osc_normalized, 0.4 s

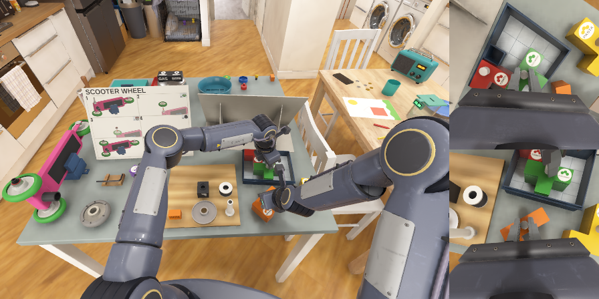R 481 -39 55, 51 30 -81, 51 -86 0, 17. L 621 -35 58, 17 -21 -96, -81 -59 -1, 17. Base. Head 13 47. Camera 52 17 732, 66 15 -73, 22 -98 0

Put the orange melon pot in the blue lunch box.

[0.000, 0.000, 0.000, 0.000, 0.000, 0.000, 0.99, 0.001, -0.002, 0.000, 0.000, 0.000, 0.000, 0.44, 0.000, 0.000, 0.000, 0.000, 0.000]
